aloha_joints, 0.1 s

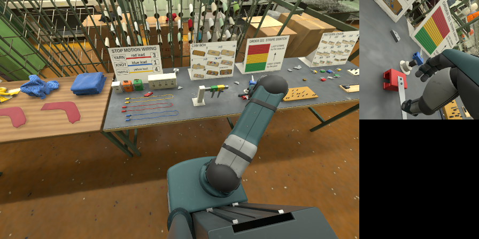R joints 43 55 81 -11 -17, 605 -503 67, 11 -35 -93, 84 -46 28, 54, tips 15 12 125, 21 81 125, 4 81 125. Torso joints 619. Base. Camera 10 161 758, 55 -9 -83, -16 -99 0
[0.751, 0.965, 1.414, -0.194, -0.302, 0.56, 0.015, 0.012, 0.125, 0.021, 0.081, 0.125, 0.004, 0.081, 0.125, 0.619, 0.000, 0.000, 0.000]

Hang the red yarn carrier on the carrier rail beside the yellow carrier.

[0.728, 0.981, 1.339, -0.045, -0.423, 0.56, 0.015, 0.012, 0.125, 0.021, 0.081, 0.125, 0.004, 0.081, 0.125, 0.619, 0.000, 0.000, 0.000]
